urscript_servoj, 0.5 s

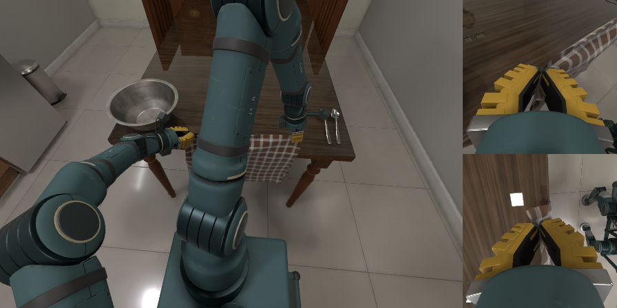R joints 110 13 -10 121 -2 21 -120, -176 -548 843, -25 -2 -97, -8 100 1, 0. L joints -55 85 13 65 -121 -44 -117, 214 -517 844, -59 -67 -45, -75 66 0, 1. Torso joints 20. Head -85 56. Camera 16 -70 1405, 5 -56 -83, -100 -9 0
servoj([1.9136, 0.2273, -0.1823, 2.1120, -0.0285, 0.3668, -2.0930]) # right
rq_move(254) # right
servoj([-0.9547, 1.4903, 0.2189, 1.1268, -2.1053, -0.7612, -2.0508]) # left
rq_move(252) # left
set_torso([0.020])
set_head([-1.4847, 0.9775])

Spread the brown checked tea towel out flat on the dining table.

servoj([1.9017, 0.4178, -0.1067, 1.8089, -0.0286, 0.4452, -2.1766]) # right
rq_move(255) # right
servoj([-0.9887, 1.5985, 0.2507, 1.0273, -2.0412, -0.6609, -2.0642]) # left
set_head([-1.4820, 0.9764])
